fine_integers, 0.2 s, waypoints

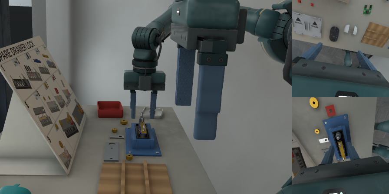R 455 -200 77, -1 1 -100, -100 -1 1, 41. L 438 342 253, 0 0 -100, 0 -100 0, 110. Base. Camera 521 709 360, -8 -97 -25, -100 7 5
45503,-19967,7681,-22259,22146,144,4126,43764,34234,25299,31411,1,-1,11000,0,0,0

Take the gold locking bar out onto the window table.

45503,-20033,6273,-22271,22154,156,4126,43768,34235,25293,31416,0,2,11000,-15,-8,-1
